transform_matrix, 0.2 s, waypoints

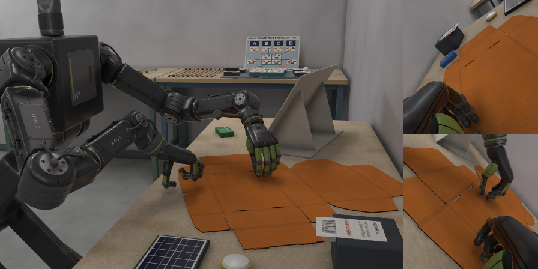R 399 -74 10, 13 6 -99, 88 46 14, 28, tips 16 17 107, 16 77 107, 6 44 74, -10 40 66, -21 39 60. L 592 31 20, 8 -16 -98, -39 90 -18, 9, tips 15 -35 124, 21 -58 125, 4 -59 125, -13 -60 122, -28 -61 109. Base. Camera 629 -1134 434, -16 95 -25, 99 16 -2
right matrix: -0.465 0.876 0.127 0.399 0.886 0.461 0.055 -0.074 -0.010 0.138 -0.990 0.010; gripper: 0.028; thumb: 0.016 0.017 0.107; index: 0.016 0.077 0.107; middle: 0.006 0.044 0.074; ring: -0.010 0.040 0.066; little: -0.021 0.039 0.060
left matrix: -0.915 -0.394 0.084 0.592 -0.403 0.901 -0.159 0.031 -0.013 -0.180 -0.984 0.020; gripper: 0.009; thumb: 0.015 -0.035 0.124; index: 0.021 -0.058 0.125; middle: 0.004 -0.059 0.125; ring: -0.013 -0.060 0.122; little: -0.028 -0.061 0.109
base: 0.000 0.000 0.000

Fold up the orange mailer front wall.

right matrix: -0.464 0.877 0.127 0.398 0.886 0.460 0.056 -0.074 -0.010 0.139 -0.990 -0.005; gripper: 0.029; thumb: 0.016 0.017 0.106; ring: -0.010 0.040 0.065
left matrix: -0.916 -0.394 0.080 0.591 -0.402 0.902 -0.157 0.031 -0.010 -0.176 -0.984 0.008; gripper: 0.010; thumb: 0.015 -0.034 0.125
